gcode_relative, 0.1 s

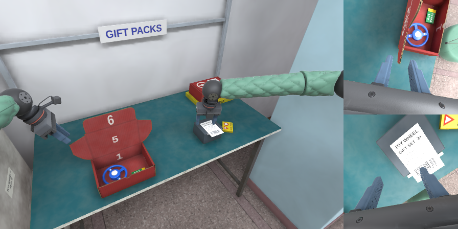R 814 -106 141, 16 -5 -99, -29 -96 0, 70. L 795 510 238, 5 -43 -90, -99 -16 2, 30. Base. Camera 148 303 773, 75 -26 -61, -32 -95 1

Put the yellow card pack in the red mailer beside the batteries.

T1 G91 G1 X7.1 Y-25.5 Z-4.7 A0.0 B-0.1 C-1.8 S70.1
